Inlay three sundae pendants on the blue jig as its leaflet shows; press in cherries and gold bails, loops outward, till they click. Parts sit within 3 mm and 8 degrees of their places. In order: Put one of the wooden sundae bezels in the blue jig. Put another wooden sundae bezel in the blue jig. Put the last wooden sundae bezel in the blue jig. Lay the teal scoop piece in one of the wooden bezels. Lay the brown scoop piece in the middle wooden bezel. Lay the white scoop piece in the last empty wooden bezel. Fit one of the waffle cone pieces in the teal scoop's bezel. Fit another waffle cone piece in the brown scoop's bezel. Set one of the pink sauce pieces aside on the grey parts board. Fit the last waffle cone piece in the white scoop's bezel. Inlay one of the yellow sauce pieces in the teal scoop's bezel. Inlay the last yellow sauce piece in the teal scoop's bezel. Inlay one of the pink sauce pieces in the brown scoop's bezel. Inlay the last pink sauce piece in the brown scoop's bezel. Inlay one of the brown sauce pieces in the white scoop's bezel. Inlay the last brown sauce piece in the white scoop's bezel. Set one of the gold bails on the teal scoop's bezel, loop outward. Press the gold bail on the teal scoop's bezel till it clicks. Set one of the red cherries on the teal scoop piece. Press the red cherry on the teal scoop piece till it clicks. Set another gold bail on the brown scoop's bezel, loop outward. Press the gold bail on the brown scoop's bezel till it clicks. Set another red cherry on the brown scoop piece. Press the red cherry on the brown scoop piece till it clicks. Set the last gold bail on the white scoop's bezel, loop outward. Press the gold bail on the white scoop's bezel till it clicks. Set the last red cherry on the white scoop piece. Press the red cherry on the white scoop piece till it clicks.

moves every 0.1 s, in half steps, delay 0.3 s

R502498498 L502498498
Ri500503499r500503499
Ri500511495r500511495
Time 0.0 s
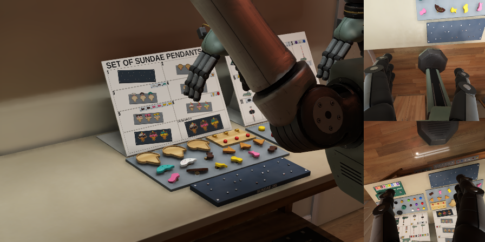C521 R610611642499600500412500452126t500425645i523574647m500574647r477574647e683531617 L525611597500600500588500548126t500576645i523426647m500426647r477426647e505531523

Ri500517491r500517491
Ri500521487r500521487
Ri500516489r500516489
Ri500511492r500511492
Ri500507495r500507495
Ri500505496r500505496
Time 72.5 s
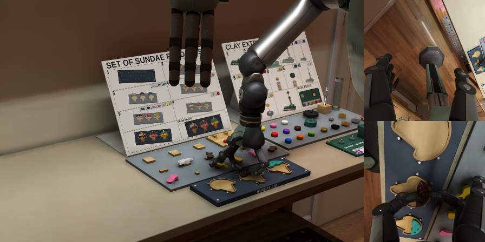C521 R548689643497600495419500559019t500480628i523596635m500516630r477596634e597566677 L506567489500600500504500600126t500576645i523426647m500426647r477426647e559486435

Rt500495500i500503498m500508501r500502498
Rt500497500i500506495m500508501r500504497
Rt500499501i500507494m500508502r500505496
Rm500504501
Ri500503497m500499500r500503498
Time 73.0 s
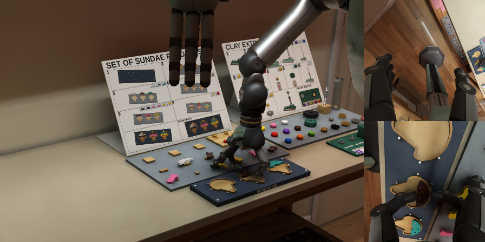C521 R548690643497600495419500559025t500476628i523595636m500519629r477596634e597566677 L506567489500600500504500600126t500576645i523426647m500426647r477426647e559486435

R502498500502500500500r500502498
R504496499508504499500r500501499
R502496502512506498500
R495498505508504499500
R491498506
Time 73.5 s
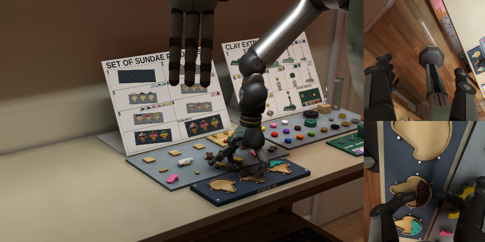C521 R548690644497600497420500560031t500475629i523602630m500524631r477602630e596567677 L506567489500600500504500600126t500576645i523426647m500426647r477426647e559486435

R493492505
R498486502
R502480500
R502478498
R502478498
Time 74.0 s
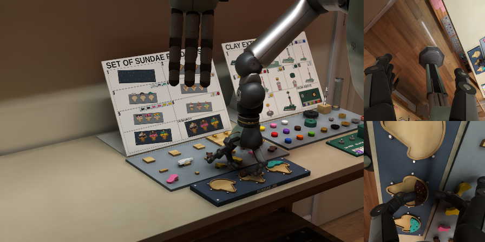C521 R547689645498600501421498562031t500475629i523602629m500524630r477602629e596567677 L506567489500600500504500600126t500576645i523426647m500426647r477426647e559486435

R502480498
R502488498
hold
hold
R502492500
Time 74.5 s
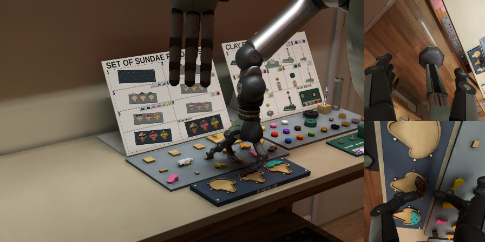C521 R547684645498600501421498562031t500475629i523602629m500524630r477602629e597565677 L506567489500600500504500600126t500576645i523426647m500426647r477426647e559486435

R502486500t500501500m500498500
R498484500502492502500t500500499i500500501
R492486501502480502500t500501499i500497503m500498499r500498502
R485492505500460500500t500499500i500500501m500499500r500501500
R475496508500442500500t500501500i500499501m500498500r500499501
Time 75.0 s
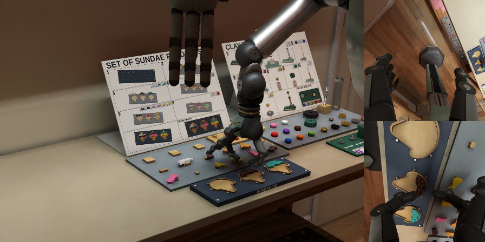C521 R547682645498600501421498561030t500475629i523602629m500523630r477602629e597564678 L506567489500600500504500600126t500576645i523426647m500426647r477426647e559486435

R468498512500426502500i500502498m500499500r500501499
R464498512500414502500i500501499m500499500r500499500
R464498512500410500500t500501500i500501499r500501499e477512496
R462498513500408500500t500501500
R460498513500408502500
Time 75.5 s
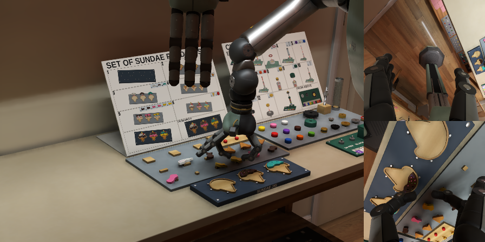C521 R539681648497600500400497506027t500476629i523601631m500521630r477601630e595565677 L506567489500600500504500600126t500576645i523426647m500426647r477426647e559486435

R464500512498408502500
R462498515498408502500
R462498515500408502500m500501500
R460498513500406502500
R462498513500406500500
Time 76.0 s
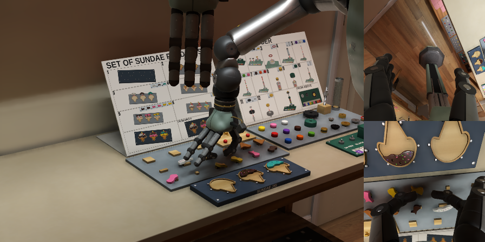C521 R528681652497600497431496428026t500477629i523601630m500521630r477603629e589569676 L506567489500600500504500600126t500576645i523426647m500426647r477426647e559486434

R462498513500408500500
R462496513500410502500
R462496513500410502500
R462498513500410500500e455508483
R464498512500414500500
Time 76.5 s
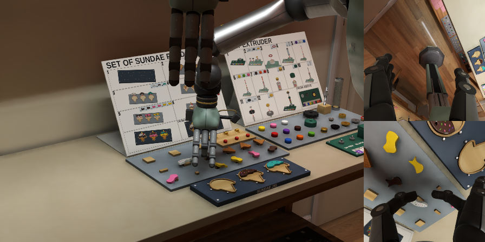C521 R517681656501600495511495401027t500477629i523601630m500521630r477603629e581574673 L506567489500600500504500600126t500576645i523426647m500426647r477426647e559486434

R469498511500426500500
R479504506500446500500
R486508502500464500500
R496510501
R500508500500496502500
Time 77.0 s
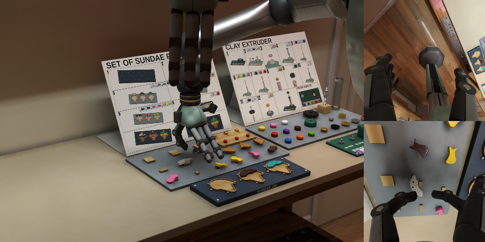C521 R508681659504600496573494432027t500477629i523601630m500521630r477602629e570576669 L505567489500600500504500600126t500576645i523426647m500426647r477426647e559486434

R502504498
R504500497502500500500
hold
R502498498500500500500
R500496500
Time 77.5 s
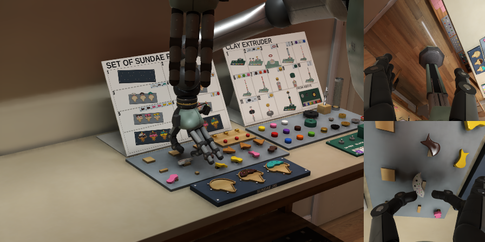C521 R507684659504600497578495438027t500477629i523601630m500521630r477602629e569577668 L506567489500600500504500600126t500576645i523426647m500426647r477426647e559486434

R499490504496498499500
R495486509489498496500
R492486512485498494500
R490488512485498493500
R492498510489498494500
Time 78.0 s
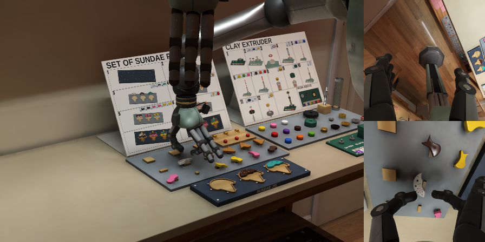C521 R507682660506600493578491439027t500477629i523601630m500521630r477602629e568577667 L506567489500600500504500600126t500576645i523426647m500426647r477426647e559486434

R498510502
R502514500
R504512499
hold
R502500498
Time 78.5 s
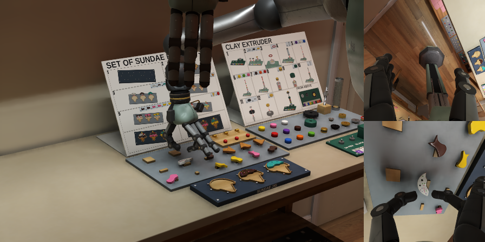C521 R505683662510598485579482441027t500477629i523601630m500521630r477602629e562578664 L505567489500600500504500600126t500576645i523426647m500426647r477426647e559486434

hold
hold
R502512498
R504526497
R504526497
R502518500
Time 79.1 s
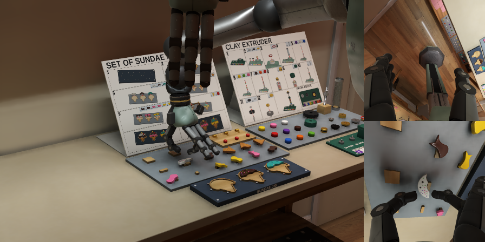C521 R505686662510598485579483441027t500477629i523601630m500521630r477602629e562580663 L506567489500600500504500600126t500576645i523426647m500426647r477426647e559486434

R502510498500500500500
R502504498
hold
hold
Rt500502500m500499500
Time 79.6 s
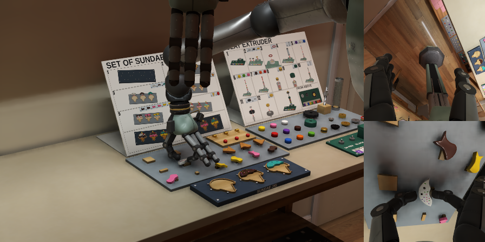C521 R505691662511598485579482441027t500477629i523601630m500521630r477602629e560582661 L506567489500600500504500600126t500576645i523426647m500426647r477426647e559486434

Rt500505500m500495500
hold
Rt500504500m500495500
Rt500503500m500495500
Rt500498500i500501499m500499500
R504498497t500499499i500499500m500499499r500498502
Rt500501499i500499501m500498499r500496503
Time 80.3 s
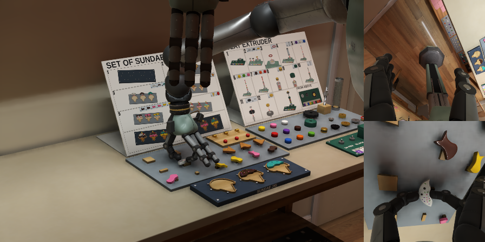C521 R505691662511598485579482441018t500481629i523601630m500517630r477602629e560582661 L506567489500600500504500600126t500576645i523426647m500426647r477426647e559486434

Ri500499501r500495504
Rt500501500r500496504
hold
Rr500498502
R502492498r500500499
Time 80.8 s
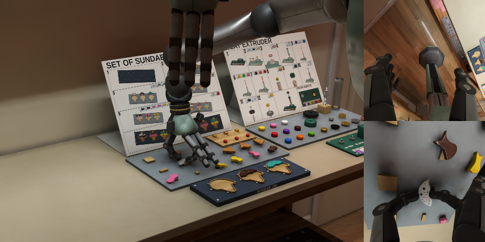C521 R505691662511598485579482441017t500481629i523599633m500516630r477598632e560582661 L506567489500600500504500600126t500576645i523426647m500426647r477426647e559486434

R502488498r500501499
R502480498r500500499
R502474498m500498500r500499501
R502474498
R504476497t500501499r500499501
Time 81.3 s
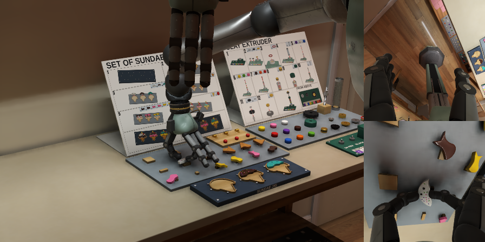C521 R505689662511598485579482441017t500481629i523599632m500516630r477598633e561581662 L506567489500600500504500600126t500576645i523426647m500426647r477426647e559486434

R504484499t500502499m500498499
hold
hold
R502492498
R503486495
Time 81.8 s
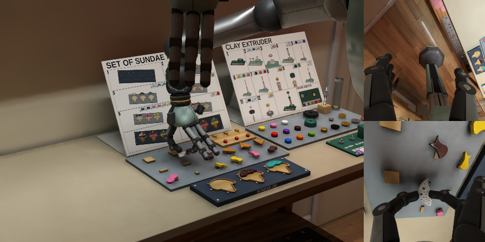C521 R505684662511598485579483441017t500481629i523599632m500515631r477596635e562579663 L506567489500600500504500600126t500576645i523426647m500426647r477426647e559486434

R513482482502504502500
R524482465507508505500
R541488444511512506500
R554494426514518510500
R564498410514522512500
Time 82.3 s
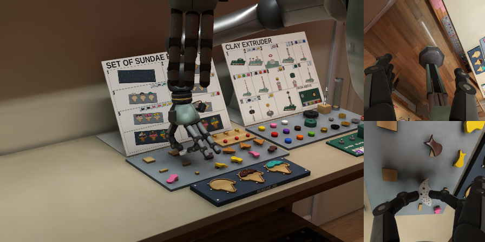C521 R507682659509599487577485438017t500481629i523599632m500516631r477596635e567577667 L505567489500600500504500600126t500576645i523426647m500426647r477426647e559486434

R572498398516524511500
R568500399518524511500
R557506417516520509500
R539516443509512505500
R518522475502506502500
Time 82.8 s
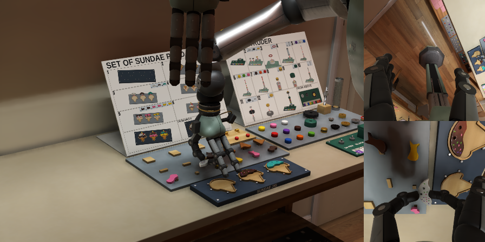C521 R524681636497600502564503423017t500481629i523599632m500516631r477596635e580575672 L506567489500600500504500600126t500576645i523426647m500426647r477426647e559486434

R507522491500502500500
R502518498
R502510500
R502504500
hold
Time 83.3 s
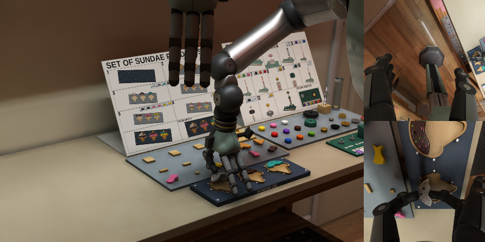C521 R529687629495600506559508420017t500481629i523599632m500516631r477596635e579580671 L506567489500600500504500600126t500576645i523426647m500426647r477426647e559486435

hold
hold
R502500498502500500500
R503504495
hold
hold
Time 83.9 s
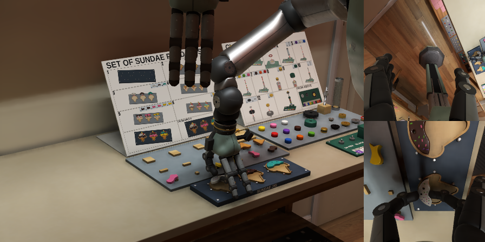C521 R529688629495600507559508420017t500481629i523599632m500516631r477596635e579580670 L506567489500600500504500600126t500576645i523426647m500426647r477426647e559486435

R502500498
R502502498
R502504498
R502504500e494498499
hold
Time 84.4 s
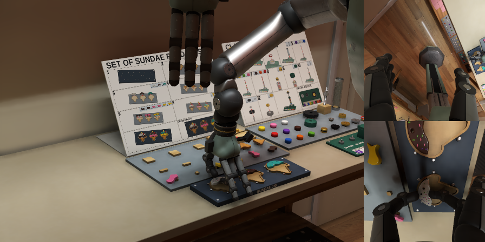C521 R529689629496600507559508420017t500481629i523599632m500516631r477596635e578581670 L506567489500600500504500600126t500576645i523426647m500426647r477426647e559486435

hold
hold
R500500500
R498500500t500501500
Rt500500501m500499499
R500498500t500499500m500501500
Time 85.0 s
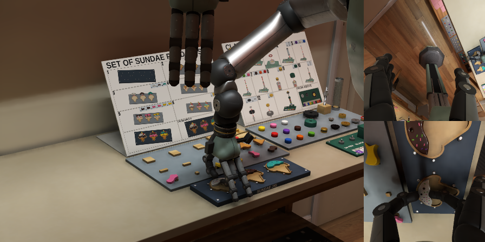C521 R529689629495600507559508420017t500481629i523599632m500516631r477596635e578581670 L506567489500600500504500600126t500576645i523426647m500426647r477426647e559486435

hold
Rt500498500m500501500
Rt500498500m500502500
Rt500497500m500503500r500501499
Rt500499500i500502498m500503500r500504497
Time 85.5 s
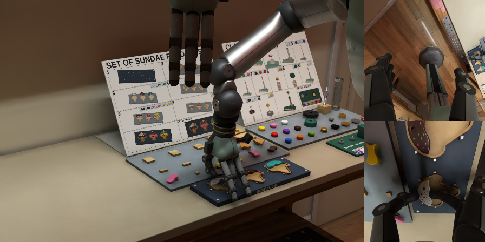C521 R529689629496600507559508420019t500480629i523599632m500517631r477596635e578581670 L506567489500600500504500600126t500576645i523426647m500426647r477426647e559486435

Ri500503498r500505496
Ri500503497r500505496
hold
R502492500r500502498
R502484500
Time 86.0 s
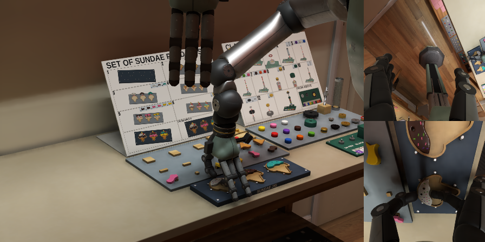C521 R529689629496600507559508420024t500478628i523600632m500520631r477599632e578581670 L506567489500600500504500600126t500576645i523426647m500426647r477426647e559486435

R502480498r500501499
R502478498t500498501m500502500
R503474504t500495501m500505500
R504470513t500494500m500506500
R512476536498498498500m500504500
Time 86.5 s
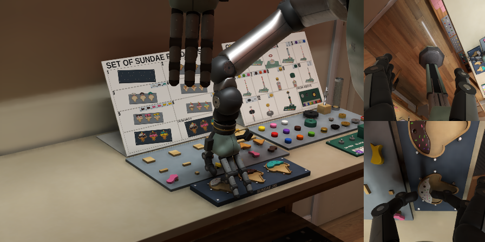C521 R529686629495600507559508420024t500478629i523602629m500520631r477602629e578579671 L506567489500600500504500600126t500576645i523426647m500426647r477426647e559486435

R519484564495494497500
R527492595495492497500
R530498613493490495500
R532498626493490495500
R531498622493490495500
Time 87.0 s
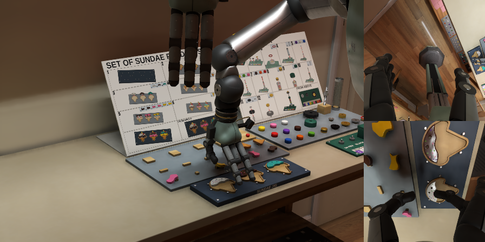C521 R531681637497600506561506421035t500473629i523602629m500526631r477603629e584573674 L506567489500600500504500600126t500576645i523426647m500426647r477426647e559486435

R533498618493490495500
R529498609493490495500
R523504583495492497500
R515508552498494498500
R508510525
